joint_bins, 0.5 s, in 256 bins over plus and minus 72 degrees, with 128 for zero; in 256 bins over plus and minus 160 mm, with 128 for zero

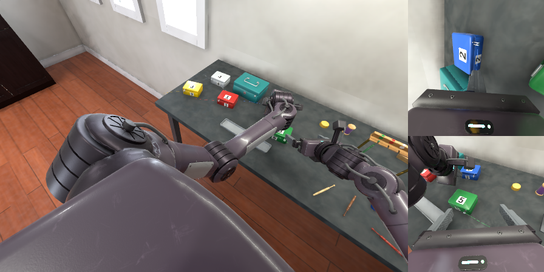R joints 53 18 -67 79 -29 -24 -118, 634 107 958, 55 60 -58, 74 -67 0, 110. L joints 39 -3 -1 55 42 -48 78, 735 324 901, 55 40 -73, -66 -33 -68, 0. Torso joints 780. Camera 105 57 1482, 38 46 -80, 77 -64 0

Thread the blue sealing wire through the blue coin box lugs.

128 128 128 128 128 128 128 255 136 123 128 115 128 134 135 3 128
